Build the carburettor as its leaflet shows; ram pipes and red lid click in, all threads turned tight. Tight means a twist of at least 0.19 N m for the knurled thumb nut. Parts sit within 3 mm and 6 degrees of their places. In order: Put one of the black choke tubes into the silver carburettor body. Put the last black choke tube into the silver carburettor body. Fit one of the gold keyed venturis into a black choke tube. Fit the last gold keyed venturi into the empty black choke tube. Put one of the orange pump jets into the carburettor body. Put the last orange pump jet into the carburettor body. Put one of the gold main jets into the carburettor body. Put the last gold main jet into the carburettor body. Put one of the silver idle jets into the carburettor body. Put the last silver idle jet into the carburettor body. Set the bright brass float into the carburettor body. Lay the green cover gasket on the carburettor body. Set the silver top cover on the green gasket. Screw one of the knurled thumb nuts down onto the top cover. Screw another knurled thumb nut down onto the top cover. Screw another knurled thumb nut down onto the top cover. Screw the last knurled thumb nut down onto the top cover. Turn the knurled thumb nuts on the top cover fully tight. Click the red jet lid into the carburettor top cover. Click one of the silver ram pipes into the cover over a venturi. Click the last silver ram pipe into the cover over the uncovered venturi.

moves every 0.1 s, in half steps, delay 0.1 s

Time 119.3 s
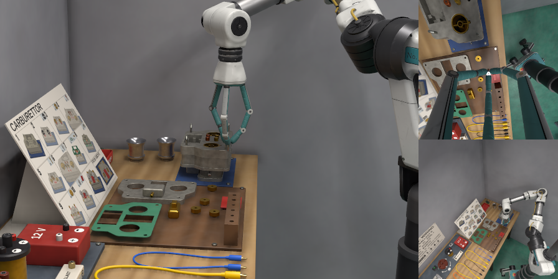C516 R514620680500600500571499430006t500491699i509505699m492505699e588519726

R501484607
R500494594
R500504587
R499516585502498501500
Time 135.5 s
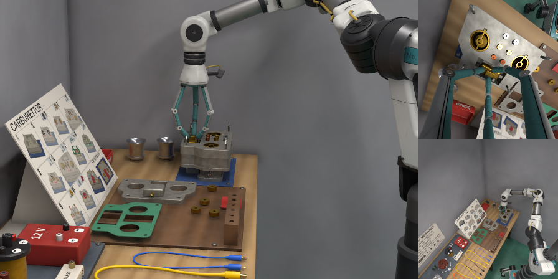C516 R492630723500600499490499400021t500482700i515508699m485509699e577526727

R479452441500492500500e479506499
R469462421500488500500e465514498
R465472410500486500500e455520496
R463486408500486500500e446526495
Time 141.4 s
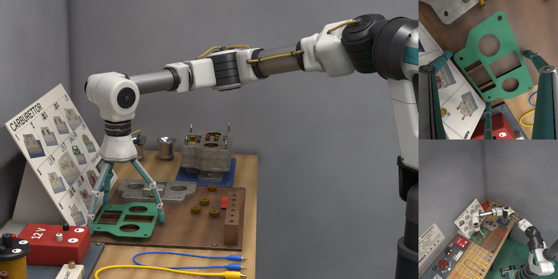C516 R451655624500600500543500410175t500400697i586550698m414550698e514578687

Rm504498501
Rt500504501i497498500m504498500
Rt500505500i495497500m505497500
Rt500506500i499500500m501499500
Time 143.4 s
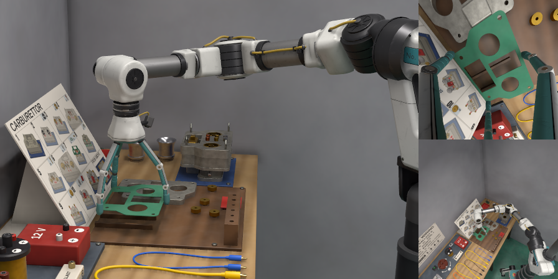C516 R457643637500600500543500410173t500405699i580546700m421546699e521570699

R558448615
R558448615
R558448615
R558448615
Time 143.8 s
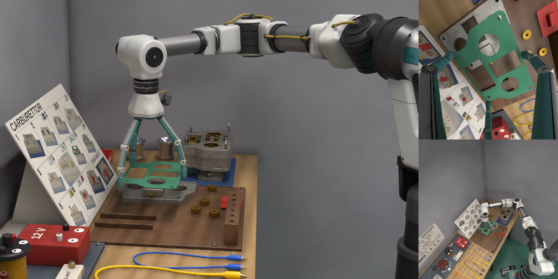C516 R466635657499600500543500410173t500405699i580546700m421546699e536556714

R558450615
R558450615
R559456618e596414535
R559462619e596426529
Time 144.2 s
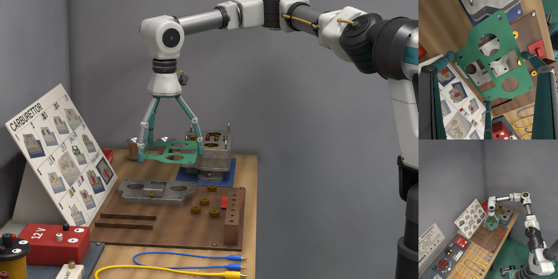C516 R476627678500600500543500410173t500405699i580546700m421546699e553538722

R560472622501502498500
R560480622
R562486623i494498502
R560490622
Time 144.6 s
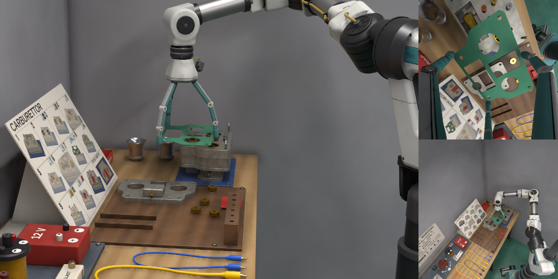C516 R487623700500600500542500409173t500405699i580546700m421546699e569527726

R559494619
R556502610e561492507
R543514582e542504507
R528522551
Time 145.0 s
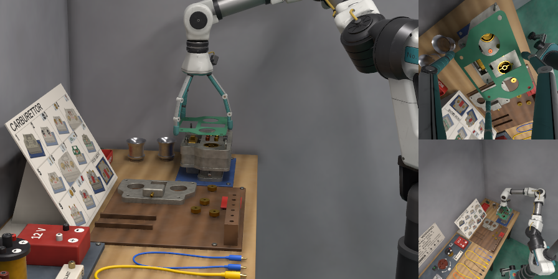C516 R496623719500600500542500409173t500406699i580547700m421546699e581523727

R513520524
hold
hold
hold
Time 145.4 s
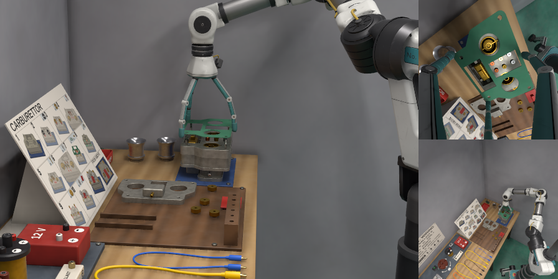C516 R497626723501600500542500409173t500406699i580547700m421546699e582524727

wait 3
R501498496
R499498496i496497502m507497503
hold
hold
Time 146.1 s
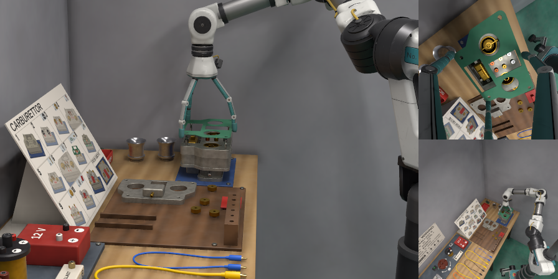C516 R497626722501600500542500409173t500406700i581546700m421546700e582524727

hold
hold
hold
Ri494497501m506495501
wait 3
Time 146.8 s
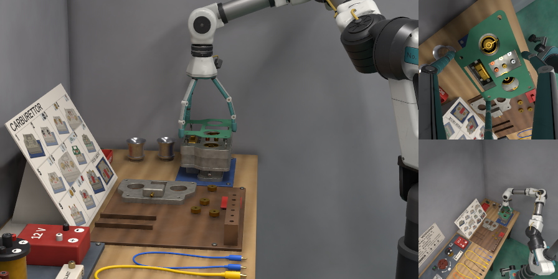C516 R497626722501600500542500409173t500406699i580546699m421546699e582524727

R499500496501500503500
R499502496501498504500
R499508496
R501512496501500503500
R501512496
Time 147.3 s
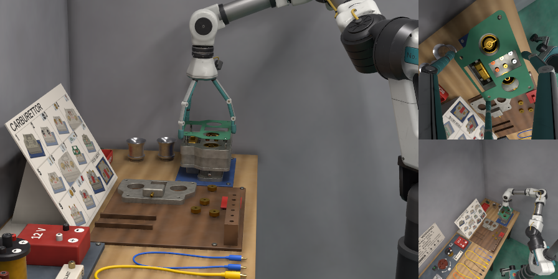C516 R497628722499600500543501410173t500406699i580546699m421546699e582524727

hold
hold
hold
R503508499
R501518498i494498502
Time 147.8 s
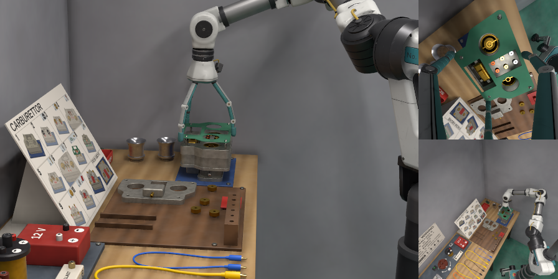C516 R497629722498600501543501410173t500406699i581546699m421546699e582524727

R501526498
R501526498t500503501i495499502m504497502
Rt500501501i499499501m501499501
Rt500499500i500499500m499500500
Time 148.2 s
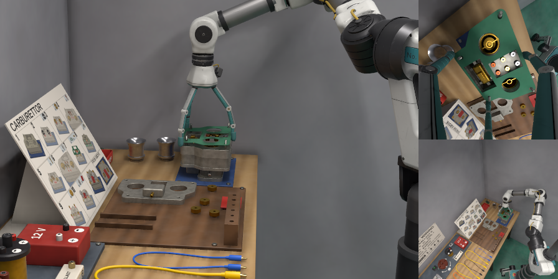C516 R497634722499600501543501410173t500406700i581548699m421546699e581525727

R501500498t500498500i501499500m499501500
Rt500498499i501500500m498501499
Rt500497499i502501500m498502500
Rt500495497i505503498m494504498
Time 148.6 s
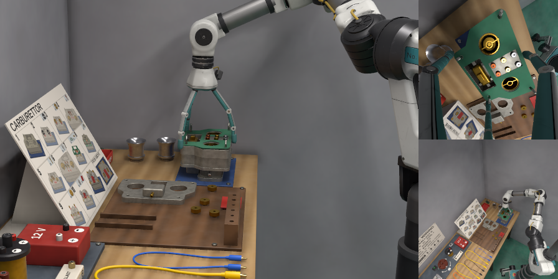C516 R497634722499600501543501409175t500403699i583548699m419547699e580525727

Rt500497498m494503498
hold
hold
hold
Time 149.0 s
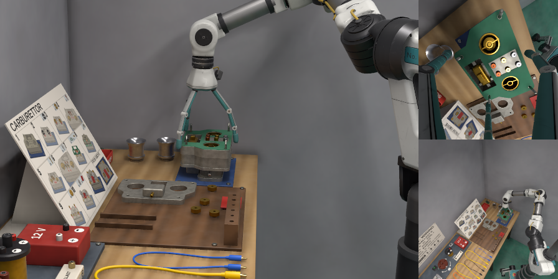C516 R497634722498600501543501409175t500400697i587550697m413550697e580525727

hold
R501482496500498500500
R498466493500496500500
R492456480500484500500
R485458460500470500500
R470466436501450498500
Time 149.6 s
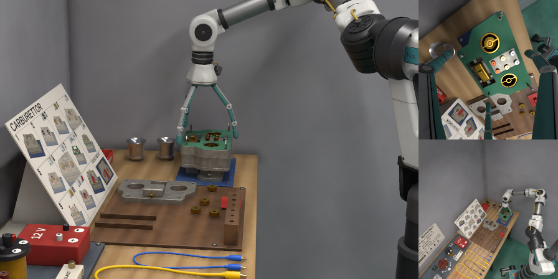C516 R496629720498600501547502412175t500400697i587550697m413550697e581524727

R457476414501432498500e451528501
R449482400501420498500e434540499
R446486393501414498500e427544497
R446486391501414498500e422546493
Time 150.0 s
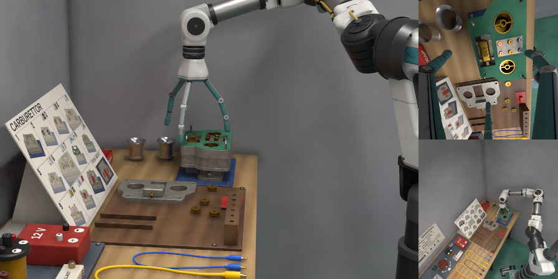C516 R488625706499600501579501438175t500400697i587550697m413550697e571529727

R447488389500412500500e419554489
R446496391500412500500
R447510393500414500500
R452538404500422500500
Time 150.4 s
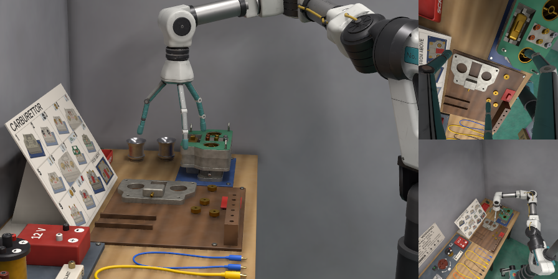C516 R478624687499600500599501488175t500400697i587550697m413550697e557538724

R458564412500430500500
R464578425500440500500
R470580436500448500500
R480572455500464500500
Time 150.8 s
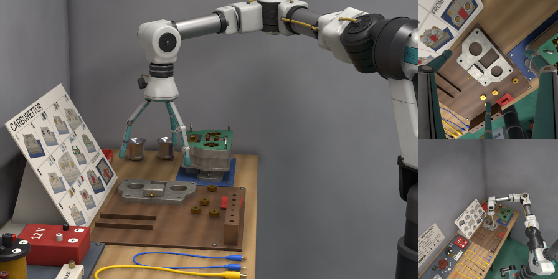C516 R470635672500600500596500530175t500400697i587550697m413550697e543549719

R491556473499478502500
R498532489
R501512496
R503502497500500500500
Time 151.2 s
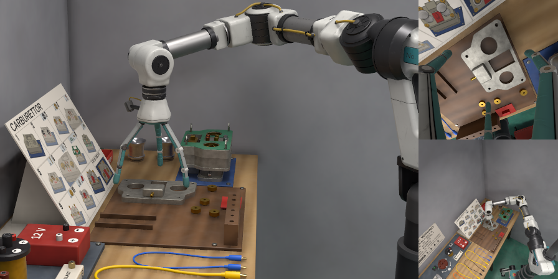C516 R468645667500600500591500542175t500400697i587550697m413550697e540552717

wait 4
R503496499
hold
hold
hold
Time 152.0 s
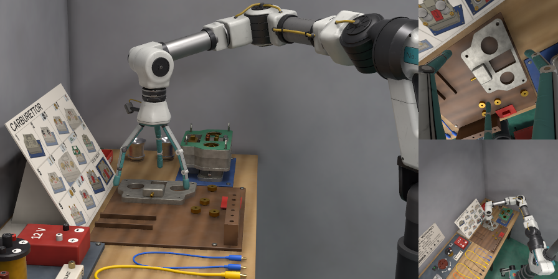C516 R468645667500600500591500542175t500400697i587550697m413550697e540553717

hold
R504496501
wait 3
R504516499
R504536499
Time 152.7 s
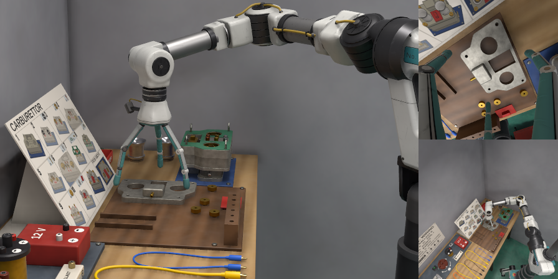C516 R468645667500600500591500542175t500400697i587550697m413550697e540553717

R506552500
R506550500
R506534500
hold
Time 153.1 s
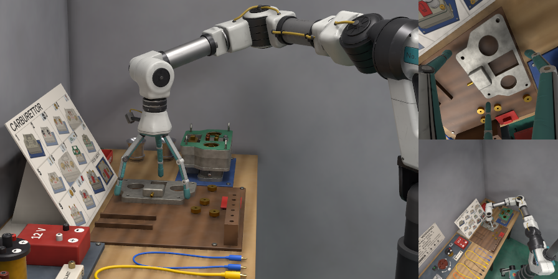C516 R469654668500600500591500542175t500400697i587550697m413550697e539554716

hold
Rt500500501i498499502m501499501
Rt500503502i496498502m503498502
Rt500504502i495497502
